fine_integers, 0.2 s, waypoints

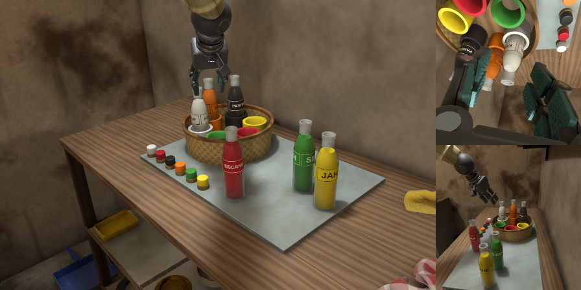R 820 -13 267, 34 47 -82, -82 58 -1, 54. Camera 141 -732 581, 62 64 -45, 69 -72 -6
82022,-1309,26667,-11848,22765,3680,5367

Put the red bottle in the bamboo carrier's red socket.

79574,-6367,25968,-11876,22818,3698,5367
